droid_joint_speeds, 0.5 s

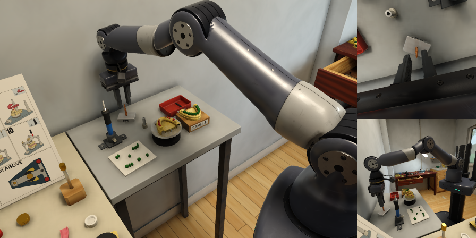R joints 12 72 29 0 79 12, 706 -141 70, 0 0 -100, 41 91 0, 22. Torso joints 543. Base. Camera 127 452 599, 42 -68 -60, -87 -49 -5

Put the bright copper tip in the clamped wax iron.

[0.00, 0.07, 0.03, 0.00, -0.10, 0.00, 0.80, 0.000, 0.000, 0.000, 0.000]
